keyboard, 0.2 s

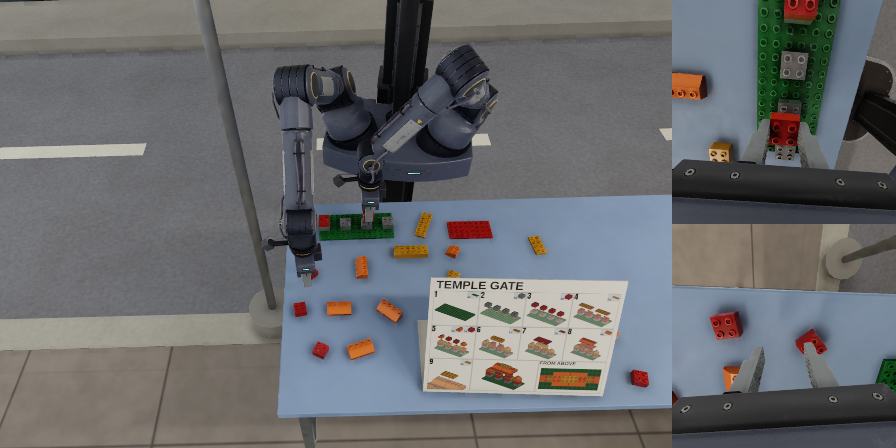R -105 1126 760, 0 100 1, -14 -1 99, 45. L 70 1114 966, 0 100 -1, -2 1 100, 30. Base. Camera 1185, -2 77 64, 100 2 0

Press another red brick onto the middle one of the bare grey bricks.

R> a8 f6 s41 q1 L> a1 w2 x30
